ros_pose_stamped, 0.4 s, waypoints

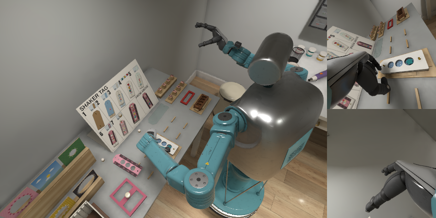R 502 58 422, 52 85 5, 80 -51 33, 96, tips 15 -12 123, 21 106 124, 4 106 125. L 320 465 49, 1 1 -100, -82 57 0, 15, tips 17 -26 106, 17 -68 108, 6 -44 74. Base. Camera -120 711 975, 50 -36 -79, -58 -82 0
right_pose: {position: {x: 0.5020, y: 0.0580, z: 0.4222}, orientation: {x: -0.536, y: -0.434, z: -0.682, w: 0.243}}
right_gripper: {position: 0.0960}
right_thumb: {thumb_x: 0.0150, thumb_y: -0.0119, thumb_z: 0.1231}
right_index: {index_x: 0.0212, index_y: 0.1056, index_z: 0.1243}
right_middle: {middle_x: 0.0040, middle_y: 0.1061, middle_z: 0.1253}
left_pose: {position: {x: 0.3199, y: 0.4654, z: 0.0495}, orientation: {x: -0.464, y: 0.886, z: 0.003, w: 0.008}}
left_gripper: {position: 0.0150}
left_thumb: {thumb_x: 0.0173, thumb_y: -0.0259, thumb_z: 0.1065}
left_index: {index_x: 0.0173, index_y: -0.0681, index_z: 0.1079}
left_middle: {middle_x: 0.0064, middle_y: -0.0436, middle_z: 0.0740}
base: {forward: 0.0000, left: 0.0000, turn_left: 0.000}

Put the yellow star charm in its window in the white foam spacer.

right_pose: {position: {x: 0.5021, y: 0.0581, z: 0.4223}, orientation: {x: -0.536, y: -0.434, z: -0.682, w: 0.243}}
left_pose: {position: {x: 0.3615, y: 0.5217, z: 0.0288}, orientation: {x: -0.438, y: 0.899, z: 0.003, w: 0.001}}
left_gripper: {position: 0.0147}
left_thumb: {thumb_x: 0.0174, thumb_y: -0.0254, thumb_z: 0.1070}
left_index: {index_x: 0.0169, index_y: -0.0683, index_z: 0.1078}
left_middle: {middle_x: 0.0064, middle_y: -0.0437, middle_z: 0.0741}
base: {forward: -0.0001, left: 0.0000, turn_left: 0.000}
